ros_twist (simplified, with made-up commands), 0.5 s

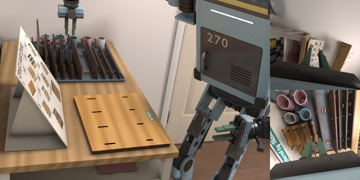R 329 -674 166, 0 0 -100, -86 52 0, 20. L 308 139 51, 90 -43 1, -1 1 100, 24. Base. Camera 1312 583 724, -68 -57 -46, -68 72 12

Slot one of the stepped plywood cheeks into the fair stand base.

right_twist: {linear: {x: 0.000, y: 0.000, z: -0.092}, angular: {x: 0.00, y: 0.00, z: 0.00}}
right_gripper: {position: 0.020}
left_twist: {linear: {x: 0.000, y: 0.000, z: 0.000}, angular: {x: 0.00, y: 0.00, z: 0.00}}
left_gripper: {position: 0.024}
cmd_vel: {linear: {x: 0.000, y: 0.000}, angular: {z: 0.000}}
